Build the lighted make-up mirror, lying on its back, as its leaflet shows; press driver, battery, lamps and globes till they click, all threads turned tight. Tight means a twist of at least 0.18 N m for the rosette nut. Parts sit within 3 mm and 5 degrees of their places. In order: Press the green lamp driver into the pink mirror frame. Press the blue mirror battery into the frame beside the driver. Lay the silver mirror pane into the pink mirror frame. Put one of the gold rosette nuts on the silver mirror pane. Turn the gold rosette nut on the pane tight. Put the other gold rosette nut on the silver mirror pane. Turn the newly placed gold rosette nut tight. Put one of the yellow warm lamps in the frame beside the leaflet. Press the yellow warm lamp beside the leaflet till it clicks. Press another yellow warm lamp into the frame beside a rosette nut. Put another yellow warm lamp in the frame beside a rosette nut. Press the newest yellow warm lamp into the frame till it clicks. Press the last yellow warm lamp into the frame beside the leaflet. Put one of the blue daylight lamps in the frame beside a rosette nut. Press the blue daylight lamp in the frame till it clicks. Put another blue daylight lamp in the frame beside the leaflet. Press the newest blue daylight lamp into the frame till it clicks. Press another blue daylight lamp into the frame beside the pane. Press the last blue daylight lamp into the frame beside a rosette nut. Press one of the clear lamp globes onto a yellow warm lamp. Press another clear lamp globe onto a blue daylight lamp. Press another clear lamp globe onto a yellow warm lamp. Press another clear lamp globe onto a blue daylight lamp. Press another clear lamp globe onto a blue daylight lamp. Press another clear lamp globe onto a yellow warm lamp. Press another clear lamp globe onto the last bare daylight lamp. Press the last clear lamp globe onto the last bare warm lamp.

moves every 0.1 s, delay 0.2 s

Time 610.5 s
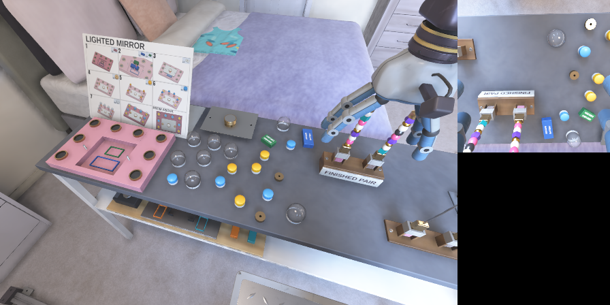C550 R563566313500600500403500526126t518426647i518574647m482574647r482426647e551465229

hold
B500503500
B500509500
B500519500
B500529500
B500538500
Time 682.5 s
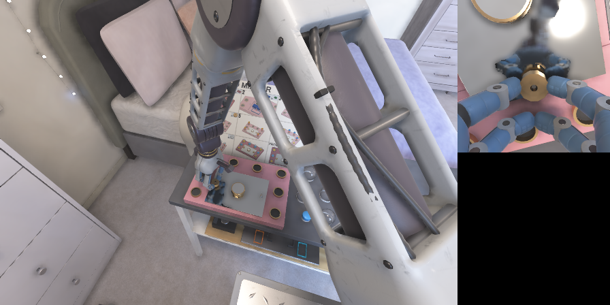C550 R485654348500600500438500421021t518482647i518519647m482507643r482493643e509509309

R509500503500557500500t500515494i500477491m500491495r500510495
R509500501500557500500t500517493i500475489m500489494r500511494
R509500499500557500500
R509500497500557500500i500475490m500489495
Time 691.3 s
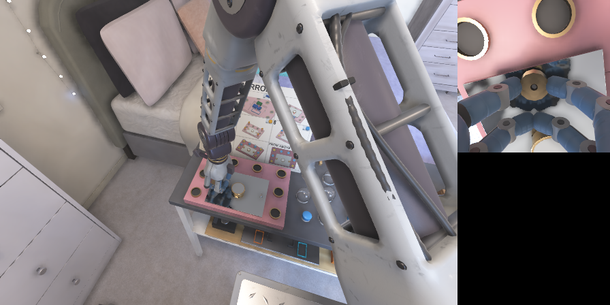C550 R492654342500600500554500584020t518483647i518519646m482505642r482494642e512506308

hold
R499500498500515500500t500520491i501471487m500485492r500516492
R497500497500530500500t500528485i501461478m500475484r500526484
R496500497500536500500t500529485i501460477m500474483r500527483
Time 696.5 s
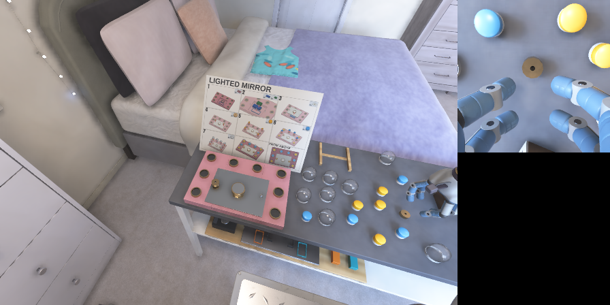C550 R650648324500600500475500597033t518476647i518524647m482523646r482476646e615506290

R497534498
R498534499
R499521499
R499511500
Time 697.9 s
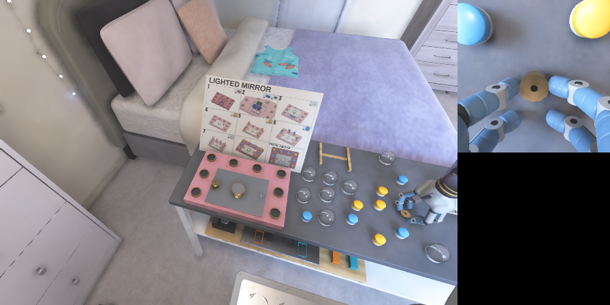C550 R650662323500600500475500597024t518481647i518521647m482519647r482481647e620516294

Rt500517493i500476490m500481491r500519491
R499498500i500476490m500484492r500516492
R498487500t500517493i500475490m500489495r500511495
R494475501500498499500
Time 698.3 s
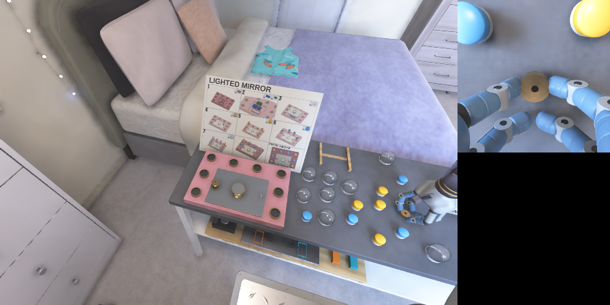C550 R650662323500600500475500597021t518483646i518520646m482506642r482493642e620516294

R481465502500492500500
R465462504500485500500
R451469505500476500500
R441482506500469500500
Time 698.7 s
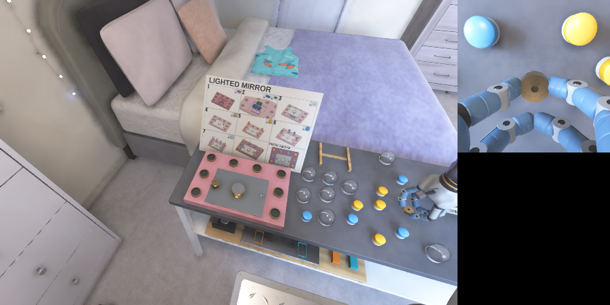C550 R646653323500600500470500595021t518483646i518520646m482506642r482494642e614508292

R438492506499463500500
R439497506499459500500
R443500506500458501500
R445500506500459501500
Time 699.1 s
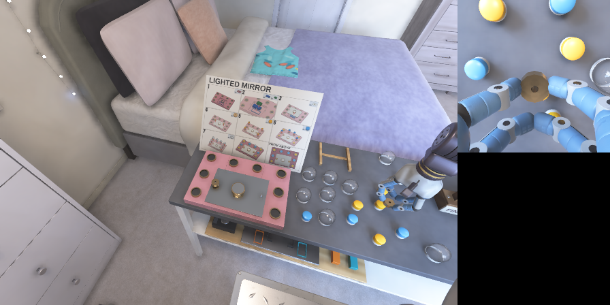C550 R622644325501600500432501574021t518483646i518520646m482506642r482494642e598496293

R447501506500459501500
R448500506500458501500
R449500505500458500500
R449500505500458500500
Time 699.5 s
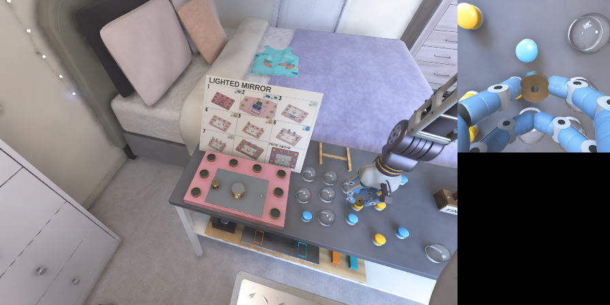C550 R601644327501600500404501527021t518483646i518520646m482506642r482494642e584493298

R449500505499458500500
R448500505500459501500
R446500505500459501500
R445500506500459500500
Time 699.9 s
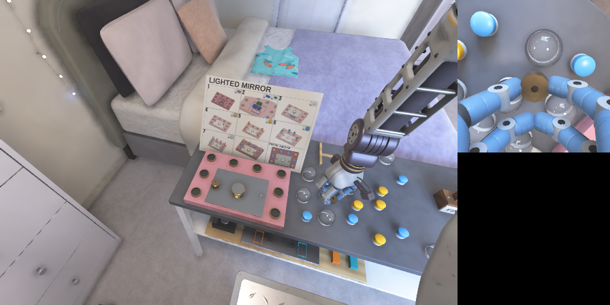C550 R579644329501600500406501465021t518483646i518520646m482506642r482494642e569491302

R442501506500458500500
R439502506500459501500
R438504506500463501500
R440506506500469501500
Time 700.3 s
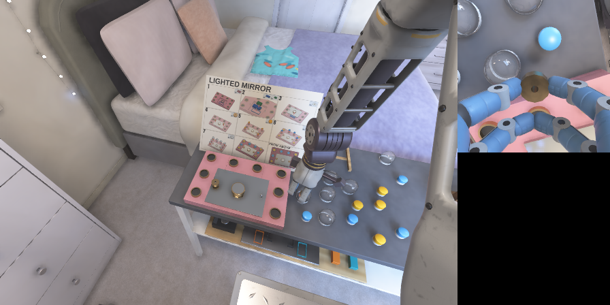C550 R555644331501600500445501417021t518483646i518520646m482506642r482494642e552491304

R452507505500477501500
R466507503500486500500
R483504501500494500500
R495501501500498501500
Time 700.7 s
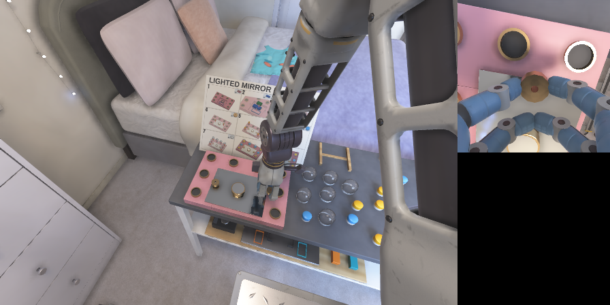C550 R528646333500600500497500400021t518483646i518520646m482506642r482494642e535494305

hold
R500500500
R500501500
R500504501
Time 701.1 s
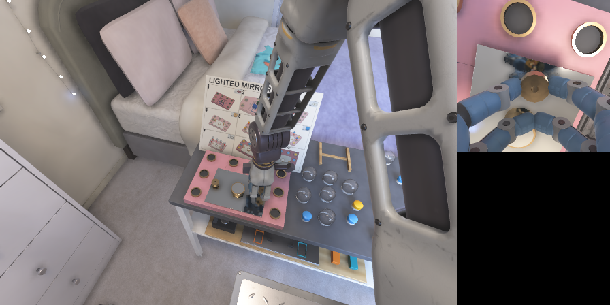C550 R523647334500600500503500400021t518483646i518520646m482506642r482494642e532495306

R501508501
R500509501
R500509500
R500506500
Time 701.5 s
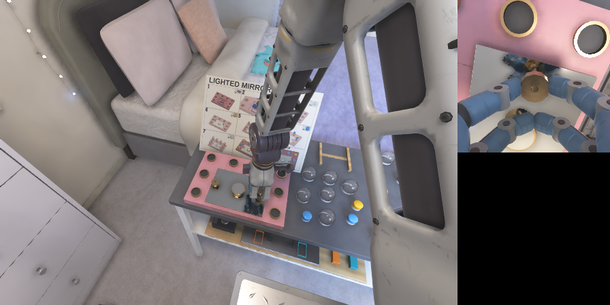C550 R523649334500600500503500400021t518483646i518520646m482506642r482494642e532497307

hold
hold
R501503503500523500500
R502506507500547500500
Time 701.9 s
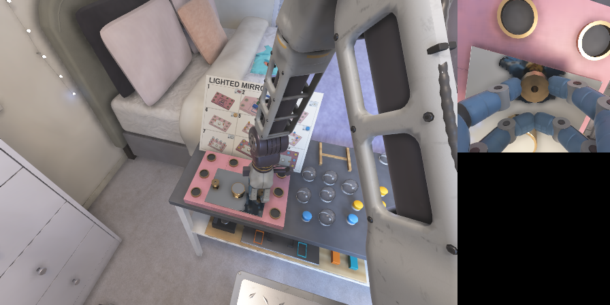C550 R523652334500600500503500400021t518483646i518520646m482506642r482494642e531499309

R504505508500556500500
R505502506500556500500
R507501505500556500500
R508501504500556500500
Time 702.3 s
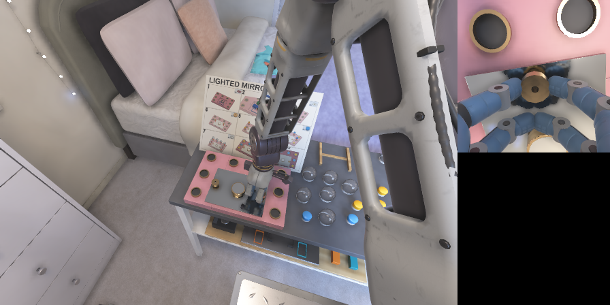C550 R524653336500600500450500413020t518483646i518520646m482506642r482494642e532500311

R509501502500556500500
R509501500500556500500
R509501498500556500500
R508501497500556500500
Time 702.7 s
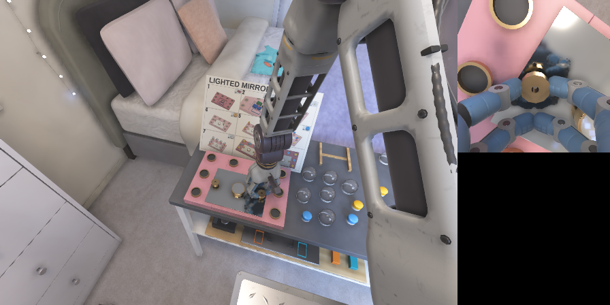C550 R527653338500600500402500479020t518484646i518520646m482506642r482494642e534501312

R508501495500556500500
R507501494500556500500
R505501492500556500500
R503501492500556500500t501516494i499475490
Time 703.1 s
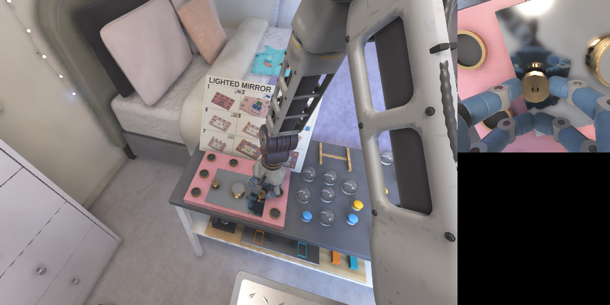C550 R530653337500600500419500558020t518484646i518520646m482506642r482494642e536500312

R502501491500556500500i499475490
R500501491500556500500i499475489
R498501491500556500500i499475489
R496501492500556500500i499475489
